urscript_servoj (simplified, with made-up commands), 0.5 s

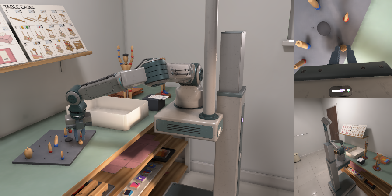R joints -92 77 -71 88 63 65 58, 450 418 43, 17 -17 -97, -71 -70 0, 18. Torso joints 480. Base. Camera -362 1367 564, 42 -86 -27, -90 -43 -3
servoj([-1.6022, 1.3380, -1.2471, 1.5421, 1.0991, 1.1260, 1.0090])
rq_move(214)
set_torso([0.480])
set_base([0.000, 0.000, 0.0000])

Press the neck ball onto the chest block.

servoj([-1.6051, 1.3279, -1.2521, 1.5471, 1.0910, 1.1306, 1.0076])
rq_move(255)
set_base([0.000, 0.000, 0.0004])
